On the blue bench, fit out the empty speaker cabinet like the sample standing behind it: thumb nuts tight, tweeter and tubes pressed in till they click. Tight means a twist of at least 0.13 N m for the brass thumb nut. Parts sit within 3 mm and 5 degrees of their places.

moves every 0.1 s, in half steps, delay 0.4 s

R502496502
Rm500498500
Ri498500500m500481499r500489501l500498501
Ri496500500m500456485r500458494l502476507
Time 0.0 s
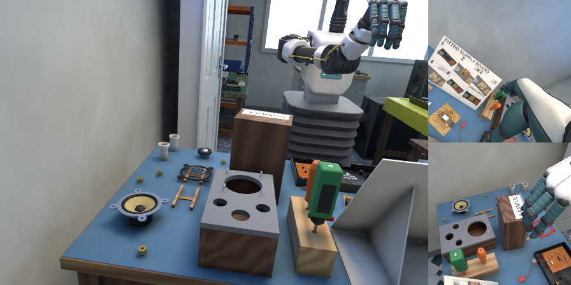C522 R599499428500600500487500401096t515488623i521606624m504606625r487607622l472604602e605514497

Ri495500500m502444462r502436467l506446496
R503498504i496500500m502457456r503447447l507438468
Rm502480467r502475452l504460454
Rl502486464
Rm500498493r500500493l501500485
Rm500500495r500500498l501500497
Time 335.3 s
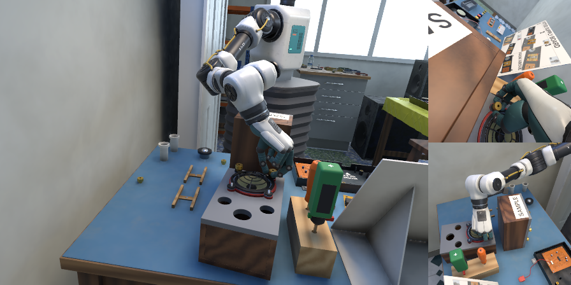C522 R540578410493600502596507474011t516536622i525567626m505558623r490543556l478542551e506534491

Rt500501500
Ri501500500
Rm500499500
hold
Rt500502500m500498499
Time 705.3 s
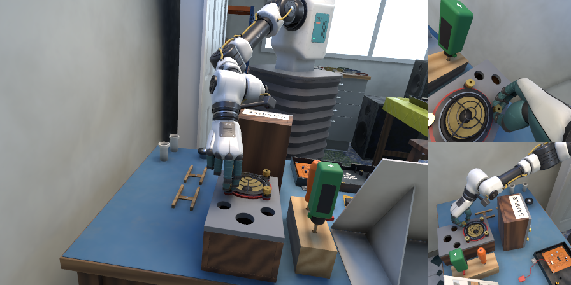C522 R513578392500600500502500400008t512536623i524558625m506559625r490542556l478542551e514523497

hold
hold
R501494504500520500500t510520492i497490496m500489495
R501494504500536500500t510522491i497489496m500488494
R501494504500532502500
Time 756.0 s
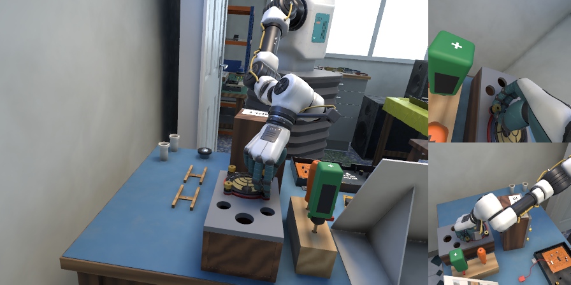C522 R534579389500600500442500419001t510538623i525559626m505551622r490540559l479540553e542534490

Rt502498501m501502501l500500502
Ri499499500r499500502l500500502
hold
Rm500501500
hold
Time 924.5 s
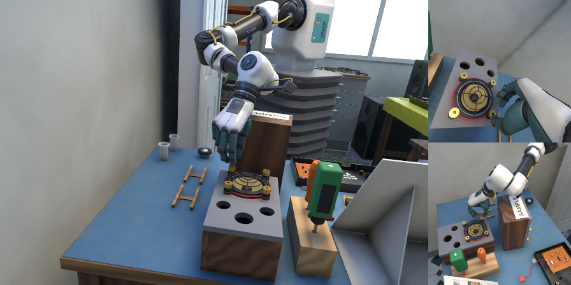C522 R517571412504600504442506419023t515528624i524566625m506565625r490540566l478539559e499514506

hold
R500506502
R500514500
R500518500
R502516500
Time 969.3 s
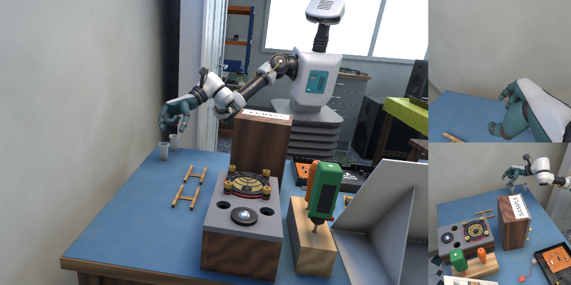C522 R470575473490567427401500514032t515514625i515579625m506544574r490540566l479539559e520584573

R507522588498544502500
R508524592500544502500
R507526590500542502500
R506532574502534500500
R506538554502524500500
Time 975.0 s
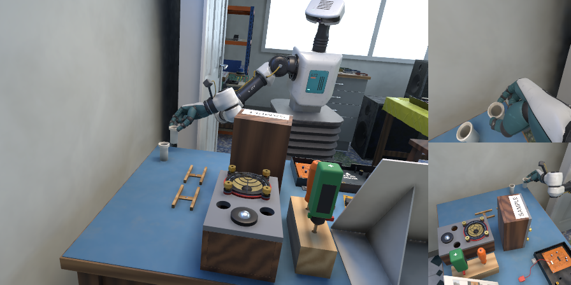C522 R469587511444564448432500573020t515523624i514570625m507545563r490542556l478542551e519590589

R523420420498460509500
R522434422497458507500
R516452428497458505500
R513470432494458503500
R509484441496458501500
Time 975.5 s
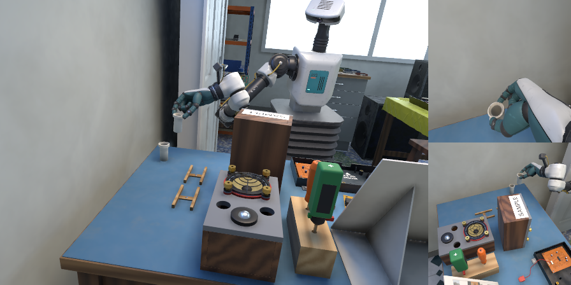C522 R475568494456561435415495553020t515523624i514570625m507545563r490542556l478542551e524589575

R508490449498458498500
R505492454498456498500t500518496r500501500
R506494456497456496500
R504494458499458494500
R505494462501458494500
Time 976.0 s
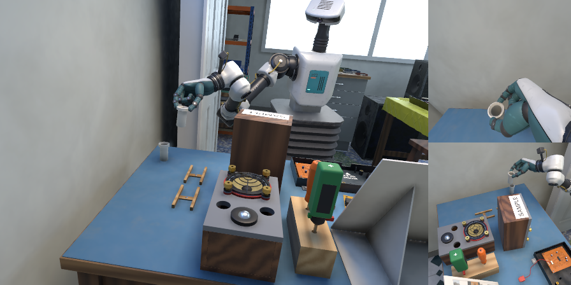C522 R479558476478558422403493522020t515523624i514570625m507545563r490542556l478542551e524586568

R505494462501458494500
R503494465501458496500
R502492469501464496500
R504494477501470496500
R504496487
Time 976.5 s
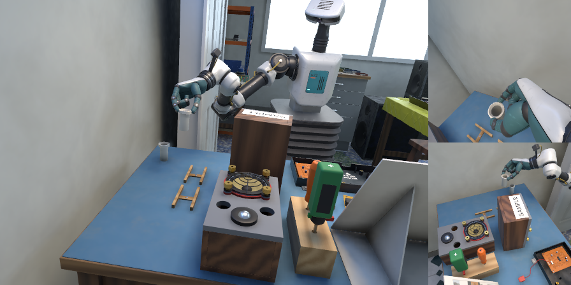C522 R481557465508558419401496487020t513523624i514570625m507545563r490543556l478542551e517579570

hold
R502496502
R503494504500500500500
hold
hold
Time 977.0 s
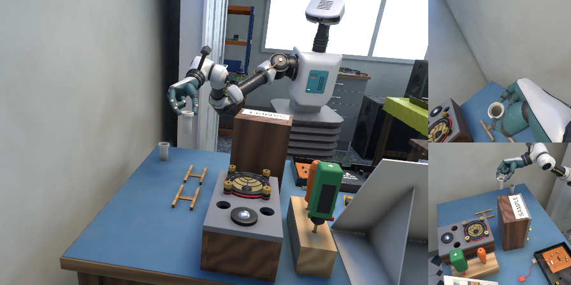C522 R483557457532558425408500461020t513523624i514570625m507545563r490543556l478542551e515574568

R502496502 B501497503
B504489511
B510477524
Rt503518496 B516464537
B521453548
B524446555
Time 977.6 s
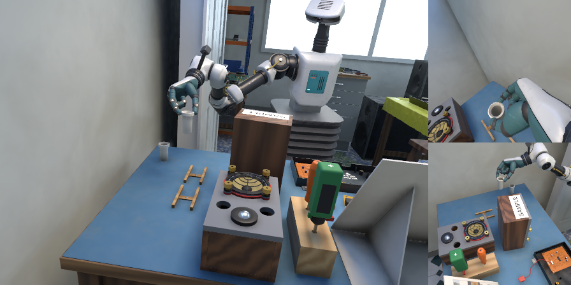C522 R483556457532558425408500460020t513523624i514570625m507545563r490543556l478542551e515574567

B527441561
B528439563
B527440563
B526443560
B523450553
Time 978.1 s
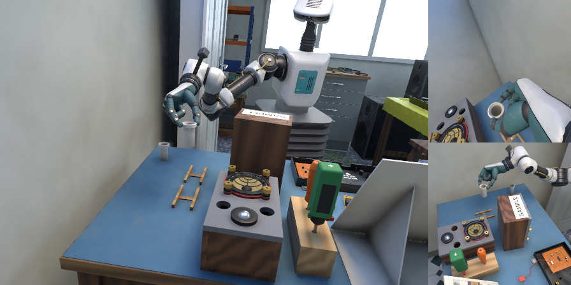C522 R487557427544558431416500446020t514523625i514570625m507545563r490543556l478542551e504574545

B519458544
B514468534
B508481520
hold
hold
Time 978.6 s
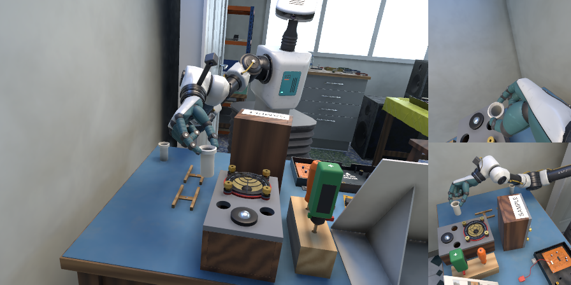C522 R500557389557558442428500430020t515523625i514570625m507545563r490543556l478542551e492574506

hold
hold
hold
hold
hold
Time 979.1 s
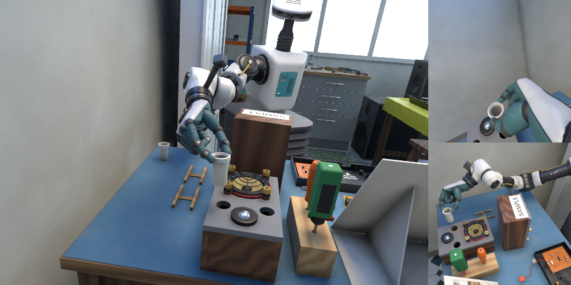C522 R506556381559558444432499427020t515523625i514570625m507545563r490543556l478542551e490574495

hold
hold
hold
hold
R502498502500490502500t501518495
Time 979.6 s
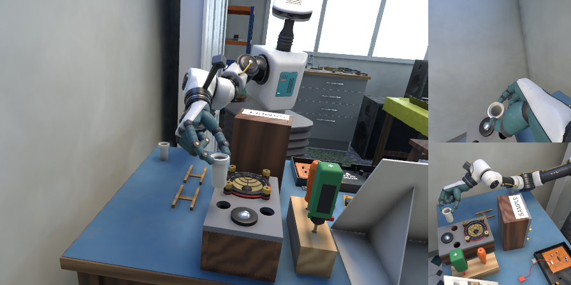C522 R505557381560558445432500427020t515523625i514570625m507545563r490543556l478542551e490574494

R506502499500478502500
R506504497503468504500
R507508497503462504500
R507508497503458506500
R507508497503458506500
R507508495503458506500
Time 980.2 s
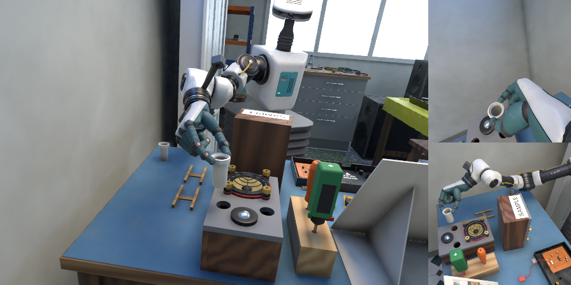C522 R505557381562559449437499423020t514523624i514570625m507545563r490543556l478542551e489573494

R511512496501460506500
R512524498501466504500
R508532500499478504500
R503526504500488502500
hold
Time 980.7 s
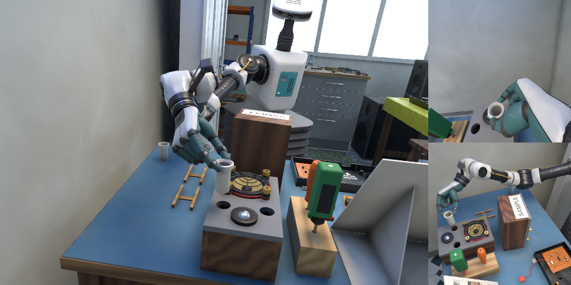C522 R507560380573562473465500406020t514523624i514570625m507545563r490543556l478542551e491566489

R501496504
hold
hold
R501506504
R501516504
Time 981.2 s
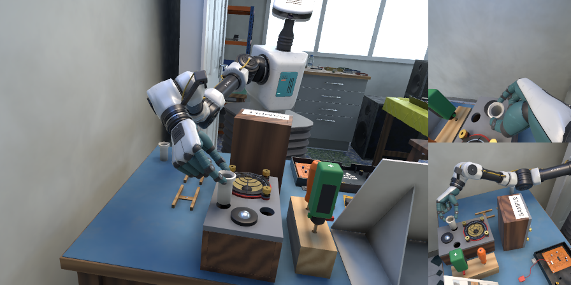C522 R509566379576564486482500402020t514523624i514570625m507545563r490543556l478542551e495562485

R501520504
R501516504
hold
hold
hold
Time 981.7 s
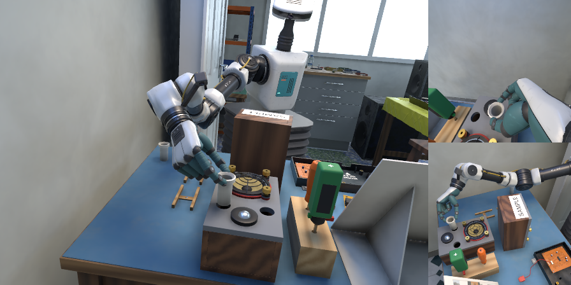C522 R509568379575564486482500402020t514523624i514570625m507545563r490543556l478542551e495563486

hold
R501516504
R501538504
R503556504
R503552504
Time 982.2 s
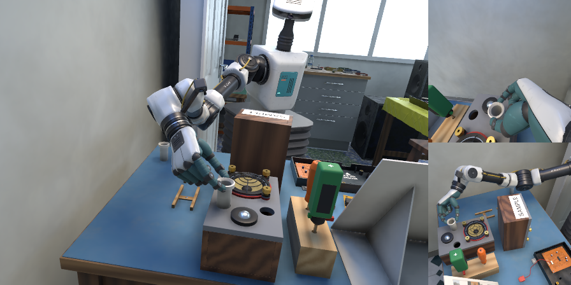C522 R509570379575564486482500402020t514523624i514570625m507545563r490543556l478542551e494564486

R501532504
R501512504
hold
hold
Rt500509498i501491498
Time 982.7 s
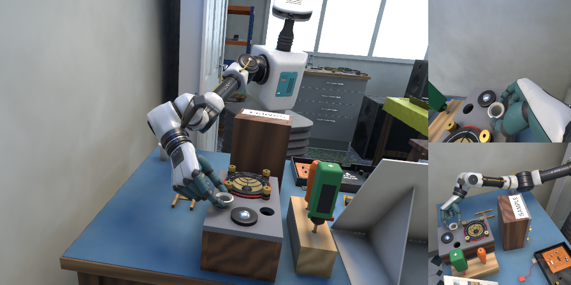C522 R509581379575564486482500402020t514523624i514570625m507545563r490543556l478542551e494567488

Rt500499500i500499500
Rt500498500i500502500
Rt500496500i500504500
Rt500496500i500504500
hold
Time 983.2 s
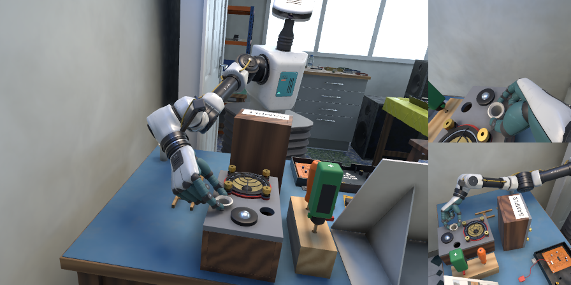C522 R508581379575564486482500402020t514523624i514571625m507545563r490543556l478542551e494568488

hold
hold
hold
hold
R503490504
R503484504
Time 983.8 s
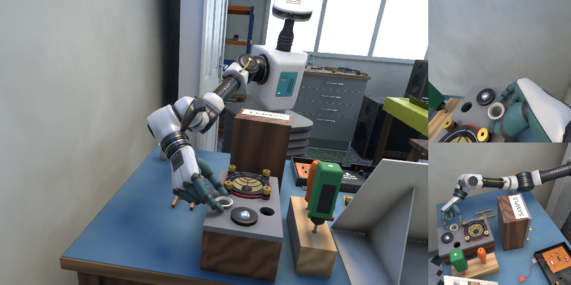C522 R509581379575564486482500402027t515518624i514575625m507545563r490543556l478542551e494568488

R503476504m500499502r500499502l500499501
R503474504m500499506r500497503l500499504
R503476504i501501500m500498507r500498506l500499503
R503486504m500499507r500499504l501499505
Rm500500506r500500503
Rr500500502l500500503
Rr500500502l500500502
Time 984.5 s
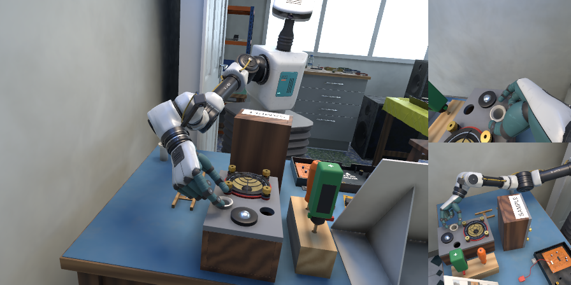C522 R509578379575564486482500402027t515517624i514575625m507544566r490541558l478541553e494567488

Rt500506500i500494500r500500504l501499503
Rt500512500i500488500
Rt500512500
Rt501505499i501495499
Rt502519494i503481494m500500498r500500498l500501498
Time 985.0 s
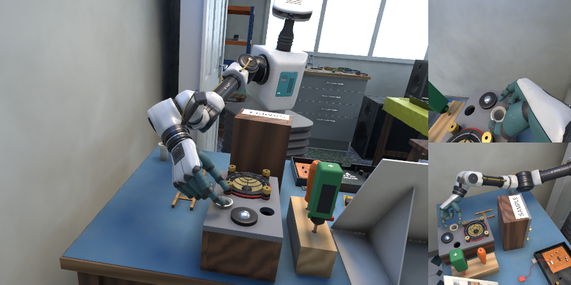C522 R509577379575564486482500402028t515517624i515576625m507543574r490540563l478540558e494566487

Rt500503499i500495499m499500500r500499500l500500499
Rt502519494i503481494m500500498r500500498l500500498
Rt499493503i498508503m500500502r500500501l500500501
Rt501508498i501493498m500501500r500501499l501500500
Rt499490503i498511503m500500502r500500501l500500501
